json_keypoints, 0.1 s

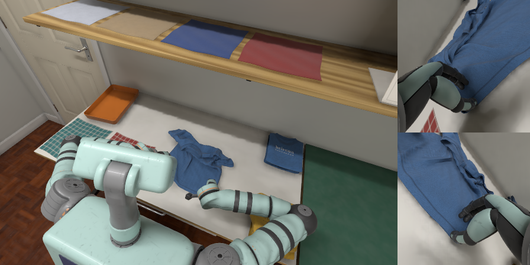R 411 -116 813, 0 0 -100, 99 11 0, 30, tips 12 18 104, 17 60 105, 3 60 105. L 459 127 813, 0 0 -100, -94 34 0, 29, tips 12 -18 104, 18 -61 105, 4 -60 105. Base. Camera 7 -189 1641, 64 22 -74, 38 -92 5
{"right": {"points": [411.0, -116.9, 933.5, 386.8, -119.1, 813.4, 436.1, -113.9, 813.6], "thumb": [12.3, 17.9, 104.0], "index": [17.4, 59.8, 105.4], "middle": [3.3, 60.5, 105.0]}, "left": {"points": [459.1, 127.3, 933.4, 435.7, 135.7, 813.4, 482.2, 119.0, 813.3], "thumb": [12.4, -18.4, 104.1], "index": [17.6, -60.7, 105.1], "middle": [3.8, -60.0, 104.7]}, "base": [0.0, 0.0, 0.000]}

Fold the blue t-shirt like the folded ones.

{"right": {"points": [411.4, -117.0, 931.5, 386.6, -119.2, 811.5, 436.4, -113.9, 811.5], "thumb": [13.3, 18.0, 104.9], "index": [18.4, 61.0, 105.4], "middle": [3.4, 60.3, 105.6]}, "left": {"points": [459.5, 127.6, 930.9, 435.5, 136.3, 811.0, 482.7, 119.3, 810.8], "thumb": [12.9, -17.6, 103.8], "index": [17.6, -60.1, 105.1], "middle": [2.8, -61.1, 105.7]}, "base": [0.0, -0.1, 0.000]}
